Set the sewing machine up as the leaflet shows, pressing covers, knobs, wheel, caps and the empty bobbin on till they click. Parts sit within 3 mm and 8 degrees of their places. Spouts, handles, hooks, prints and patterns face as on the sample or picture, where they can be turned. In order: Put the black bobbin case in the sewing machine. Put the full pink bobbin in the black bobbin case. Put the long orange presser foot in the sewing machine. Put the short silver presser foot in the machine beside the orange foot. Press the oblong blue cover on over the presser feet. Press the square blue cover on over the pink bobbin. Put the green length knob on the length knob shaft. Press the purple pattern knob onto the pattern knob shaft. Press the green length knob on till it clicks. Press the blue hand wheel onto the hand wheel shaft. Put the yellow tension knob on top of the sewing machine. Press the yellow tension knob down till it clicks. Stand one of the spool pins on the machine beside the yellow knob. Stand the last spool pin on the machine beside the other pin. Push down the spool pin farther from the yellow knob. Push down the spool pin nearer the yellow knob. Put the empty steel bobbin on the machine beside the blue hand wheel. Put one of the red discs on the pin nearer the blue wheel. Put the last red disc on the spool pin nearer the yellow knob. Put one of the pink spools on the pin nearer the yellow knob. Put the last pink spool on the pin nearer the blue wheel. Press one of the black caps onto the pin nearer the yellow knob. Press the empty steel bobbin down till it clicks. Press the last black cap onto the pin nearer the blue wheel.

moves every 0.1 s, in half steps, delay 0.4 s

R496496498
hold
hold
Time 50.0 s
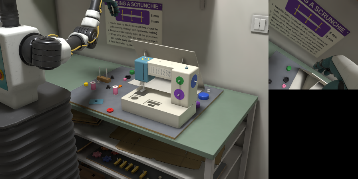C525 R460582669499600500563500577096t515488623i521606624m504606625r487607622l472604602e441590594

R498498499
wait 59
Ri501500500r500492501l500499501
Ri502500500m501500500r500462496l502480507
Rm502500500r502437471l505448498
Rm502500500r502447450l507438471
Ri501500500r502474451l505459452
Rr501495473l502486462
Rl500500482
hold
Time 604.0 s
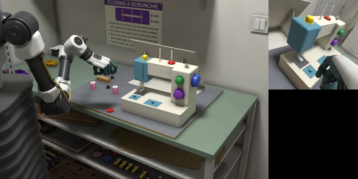C525 R463643600515596524598490481030t516516607i516578608m506543574r490540566l479539559e417638526

R494578480488518512500
R496556485492514507500
R497526492496508505500
hold
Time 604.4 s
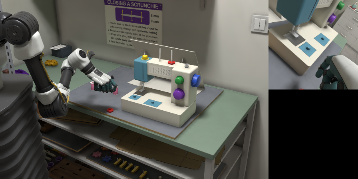C525 R461664595508599513594498465030t516516607i516578608m506543574r490540566l479539559e415639522

R497498501
hold
hold
hold
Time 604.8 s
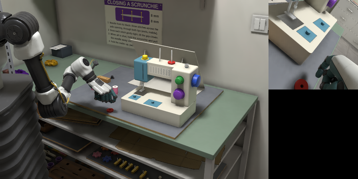C525 R461674592504600508591500458030t516516607i516578608m506543574r490540566l479539559e415639522

hold
hold
R499498502
hold
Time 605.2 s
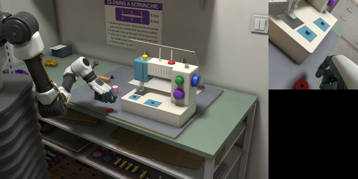C525 R461674592503600508591500458030t516516607i516578608m506543574r490540566l479539559e415639523

hold
R498496499
hold
hold
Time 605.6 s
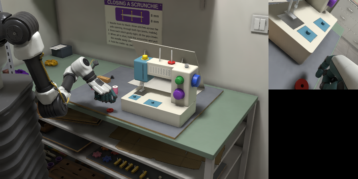C525 R461674592503600508591500458030t516516607i516578608m506543574r490540566l479539559e415639523

hold
hold
hold
hold
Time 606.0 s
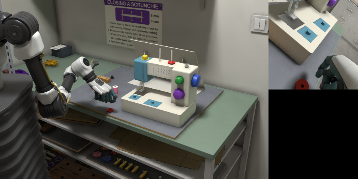C525 R461674592503600508591500458030t516516607i516578608m506543574r490540566l479539559e415639523

hold
hold
hold
hold
hold
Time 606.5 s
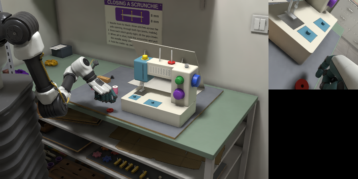C525 R461674592503600508591500458030t516516607i516578608m506543574r490540566l479539559e415639523

hold
hold
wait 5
R504510500
R513526501
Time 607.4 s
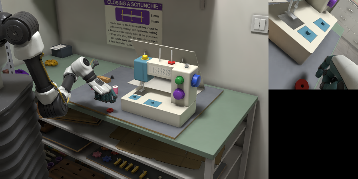C525 R461674592503600508591500458030t516516607i516578608m506543574r490540566l479539559e415639523

R520540500
R520544500
R513540500
R505532498
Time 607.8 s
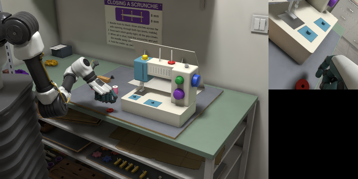C525 R461675592503600508591500458030t516516607i516578608m506543574r490540566l479539559e415639523

R500526500
R498522499
R498512499
R498504499
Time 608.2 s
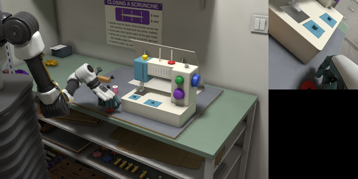C525 R465683593503600508591500458030t516516607i516578608m506543574r490540566l479539559e417639522

hold
Rt500503500i500496500
Rt500504499
Ri501495500
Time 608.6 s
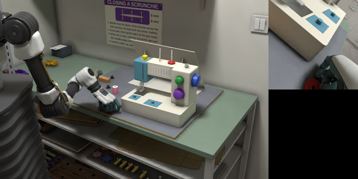C525 R465687592503600508591500458030t516516607i516578608m506543574r490540566l479539559e416639522

Rt501505500i501495500
Rt501504500i501495500
R497498501i501495500
Ri500495500
Rt500498500i500499500
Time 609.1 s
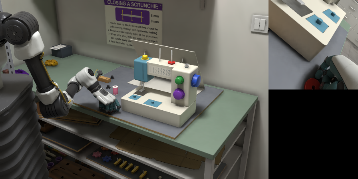C525 R465687592504600508591500458024t516519606i516574608m506543574r490540566l479539559e416639522

Rt500499499i500499499m500500497r500500498l500500498
Rt500502499i501497499r500500497
R497496501t500504499m500500497l500500497
R497486501t500503500i500497500m500500497r500500497
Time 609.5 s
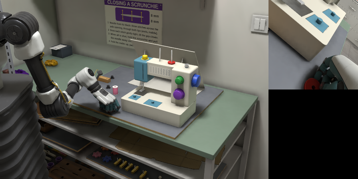C525 R465687592504600508591500458020t517521607i517569608m506543574r490540566l479539559e416639522

R498474499r500501498l500501498
R498466499t500501500m500500498r500501498
R494464499
R487460499
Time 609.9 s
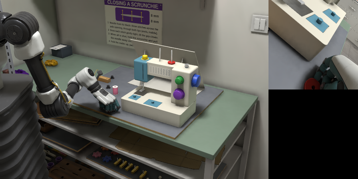C525 R465687592503600508591500458019t517522606i518569608m506543571r490540563l479539557e416639522

R480454500
R478454499
R480460500
R487476499
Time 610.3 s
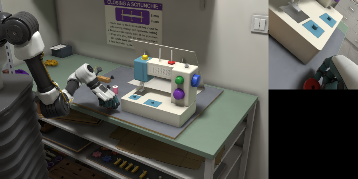C525 R464682592504600508591500458019t517523607i517569608m506543569r490541561l478540555e417639522

R494488499
R498496499
hold
hold
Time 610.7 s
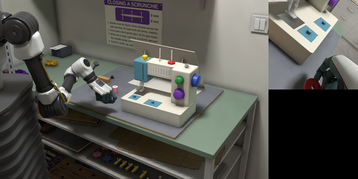C525 R461674592504600508591500458019t517523607i517569608m506543569r490541561l478540555e415639522

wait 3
R499494502
R508478506502496496500
R520456509503492493500
R534426516507486490500
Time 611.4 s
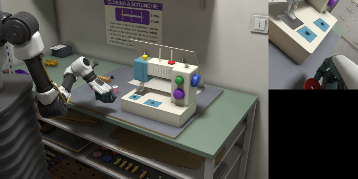C525 R461674592503600508591500458019t517523607i517569608m506543569r490541561l478540555e415639522

R543406520508482488500
R550392526509478486500
R551386528508478484500
R551386528507480486500
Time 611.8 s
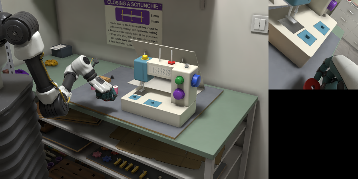C525 R463670593505599509592499460019t517523607i517569608m506543569r490541561l478540555e416639523

R553386529504482486500
R557390529503484488500
R562394529501486489500
R571398527497488492500
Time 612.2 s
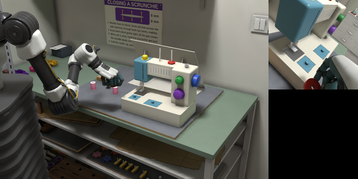C525 R472652598512598515596493472019t517523607i517569608m506543569r490541561l478540555e426636524

R580402527494490495500
R590412520491492500500
R595420514489494504500
R604426504489496508500
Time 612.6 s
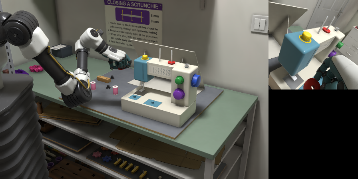C525 R483631603518597519597486482019t517523607i517569608m506543569r490541561l478540555e440629530

R608432495490498511500
R611440485492498516500
R605448478494498517500
R585458478498498514500
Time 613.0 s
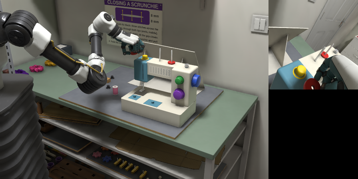C525 R500615607517597515598485489019t517523607i517569608m506543569r490541561l478540555e455616536

R562470480501498512500
R530482488
R510490493
hold
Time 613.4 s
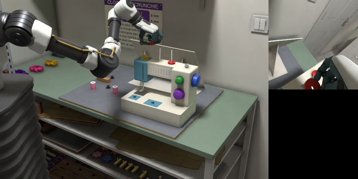C525 R521604605507599509599494491019t517523607i517569608m506543569r490541561l478540555e467600539

hold
hold
hold
hold
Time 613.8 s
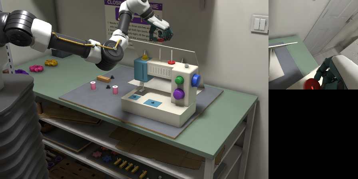C525 R529600603501600509600500492019t517523607i517569608m506543569r490541561l478540555e471593538

hold
hold
R498496499
hold
hold
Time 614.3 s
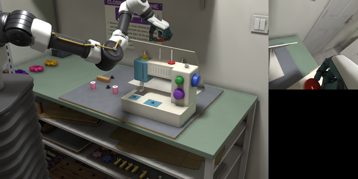C525 R529601603502600509600499492019t517523607i517569608m506543569r490541561l478540555e471594538

R496516500
R495536502498500499500
R495546502
R496540503
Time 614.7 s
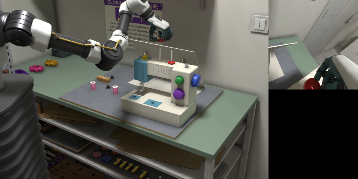C525 R530601603502600509600499492019t517523607i517569608m506543569r490541561l478540555e471594538

R497530501501498498500
R496522500
R496508498
hold
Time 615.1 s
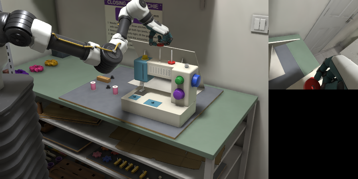C525 R529607603502600508600499492019t517523607i517569608m506543569r490541561l478540555e470596537

hold
hold
hold
R497496496
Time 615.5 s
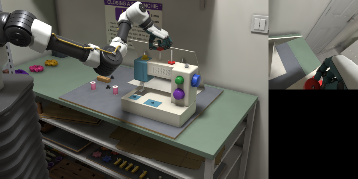C525 R529611604502600509600498493019t517522607i517569608m506543569r490541561l478540555e470598535

hold
hold
hold
hold
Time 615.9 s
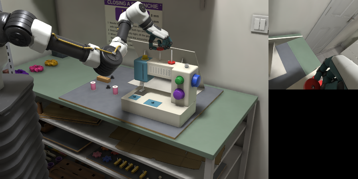C525 R529611604502600509600498493019t517522607i517569608m506543569r490541561l478540555e470598535

hold
hold
hold
hold
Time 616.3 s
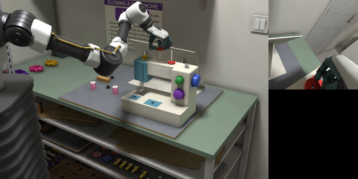C525 R529611603502600509600498493019t517522607i517569608m506543569r490541561l478540555e470598534

R496510498
R496526498
R496542498
R496546498
R496546498
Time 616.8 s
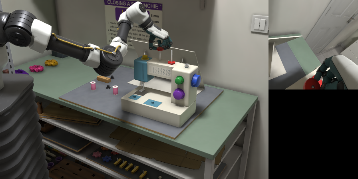C525 R529611603502600509600498493019t517522607i517569608m506543569r490541561l478540555e470598534

R496542500
R496532498
R496520498t499501500
R496508498t499500500i500499500
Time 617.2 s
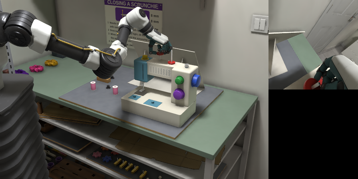C525 R529618603502600509600498493018t517522607i517569608m506543569r490541561l478540555e469600532

Rt500499500i500501500
Rt500497500i500503500
Rt498495501i499505500
Rt497493501i499508499m500500503r500500502l500500502
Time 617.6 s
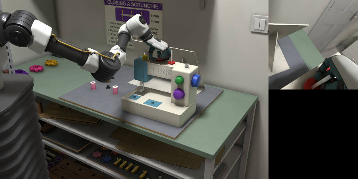C525 R529625603502600509600498493019t517522607i517569608m506543569r490541561l478540555e468603531

Rt497493501i499506499m500500504r500499503
Rt498494500m500500504
Rt500496500r500500502l500500502
Rt501497500m500500502r500500502
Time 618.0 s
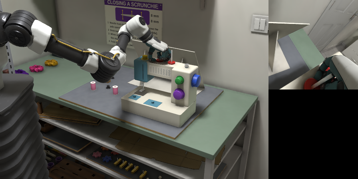C525 R529626603502600509600498493023t517520607i517572608m506543569r490541561l478540555e468603531

Rr500500502
Rt502498500i500499500l501499501
hold
Rt502499500
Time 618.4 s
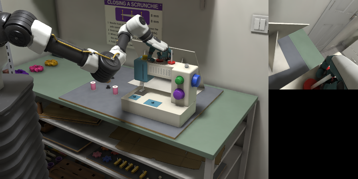C525 R529626603502600509600498493031t514514608i516578607m506543573r490540564l478540558e468603531

hold
R497492501t501500500
R497476501
R497458501t501502499
R498446499t500503499
R499442497
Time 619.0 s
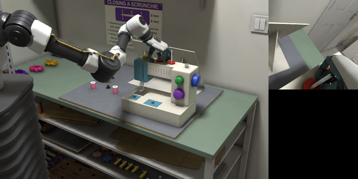C525 R529626603502600509600498493032t516513608i516577607m506543574r490540566l479539559e468603531

R497442496
R497442501
R496442505501500498500
R496444509504498497500
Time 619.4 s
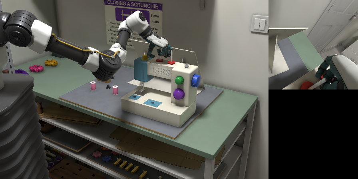C525 R529620604502600509600498493030t517515607i516577607m506543574r490540566l479539559e469601532

R491452514505494494500
R492464512
R495480506
hold
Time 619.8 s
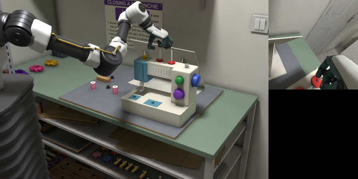C525 R529610604503600509600498493029t516516607i516577607m506543574r490540566l479539559e470597535

hold
hold
hold
hold
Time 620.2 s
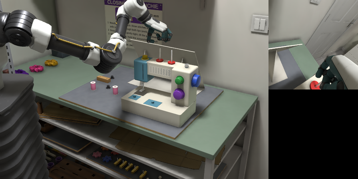C525 R528603606505599511600495495029t516516607i516577607m506543574r490540566l479539559e469596538

hold
Rt500499503i500503505m500500503
Rt501493512i501511514m499504520
Rt500483516i503521516m499525542
Rt498475512i505523510m500549545
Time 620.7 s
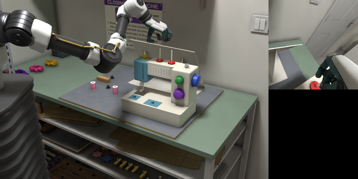C525 R528603606505599511600495495029t516516607i516577607m506543574r490540566l479539559e469596538

Rt500480505i506515503m501557529
Ri505504501m501536509
Rt500496499i503502500m501519500
hold
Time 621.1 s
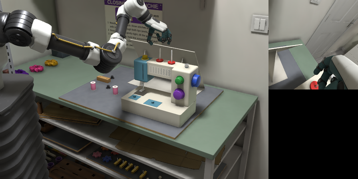C525 R528603606505599511600495495056t517504621i518595624m505555608r490540566l479539559e469596538

hold
hold
R490480511504496495500t499513502i500491501m500492500
R484464525509490491500t499517502i500488501m500488500
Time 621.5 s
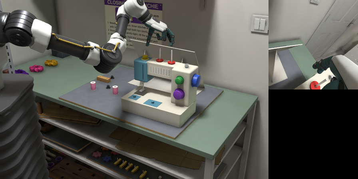C525 R528603606505599511600495495096t516488623i523605625m506604626r490540566l479539559e469596538

R464458549510480487500t500515501i500488500m500488500
R446468568509474486500t500510500i500490500m500488500
R429502577502472490500t500510500i500489500m500488500
R421534574497474496500t500513500i500488500m500488500
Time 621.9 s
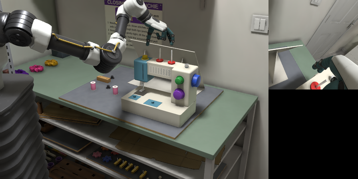C525 R527601608507599514600493498085t515498625i523597626m506599625r490540566l479539559e469596539

R419564564493476501500t500511500i500489500m500488500
R423572552491478505500t500500499i501500500m500499500
R423578546490480507500t500507499i500496500m500495499r500500499l500500499
R421580541490482507500t500500499i500498500m500498500r499500500l500500501
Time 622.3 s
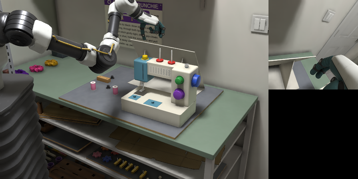C525 R518599620511598518598487512060t515510625i523585626m506586625r490540566l479539559e463600546

R418582539490482507500t500509499i499493499m500493499r500500499l500500499
R416582538488480507500t500500501i500497499m500497500r500500501l500500501
R414578537489480508500t500505500i500497500m500498500r500501500l500500499
R413576534490480507500t500498501i501500501r500500501l500500501
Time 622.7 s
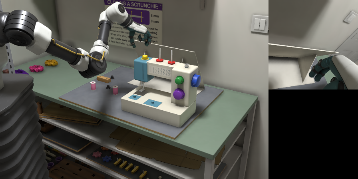C525 R503613630506599513596491527045t515518624i524578626m506578625r490540565l479539559e452608553

R411572534493480506500t500498500
R407570534494480504500
R405564537494478504500
R399560541495478502500
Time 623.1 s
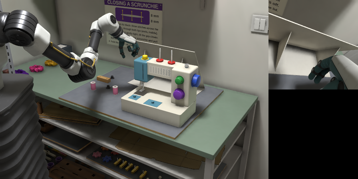C525 R488629638500600506592498539037t515522624i523574625m506574625r490540566l479539559e440615557

R398548547497476501500
R397542551501474498500
R398536554504472497500
R396536553504472495500
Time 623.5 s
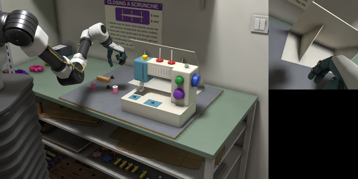C525 R471642645497600501586502551039t515519624i524574626m506574625r490540566l478539560e427620559

R399540546503474495500
R408546536500478496500
R427546519499484497500
R448536507498490499500
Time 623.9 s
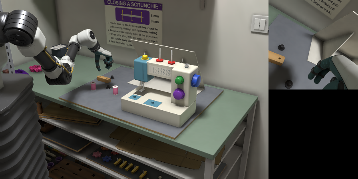C525 R451651655497600501576501565040t515519624i524574626m506574625r490540566l478539560e414622563

R474522499497494501500
hold
R498496499
hold
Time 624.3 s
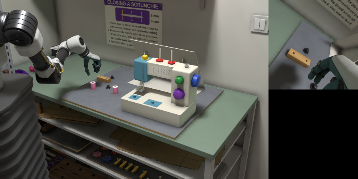C525 R436660661500600500567500575040t515519624i524574626m506574625r490540566l478539560e402621565

hold
hold
hold
hold
hold
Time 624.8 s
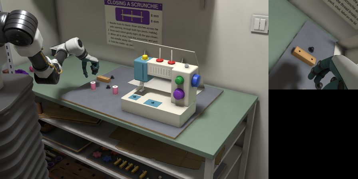C525 R434662661499600499565501576040t515519624i524574626m506574625r490540566l478539560e401622565

hold
hold
hold
hold
hold
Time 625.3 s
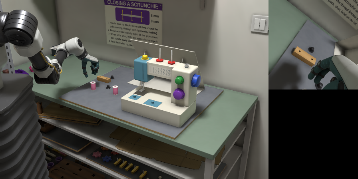C525 R433662661499600499565501576040t515519624i524574626m506574625r490540566l478539560e401622565

hold
hold
hold
hold
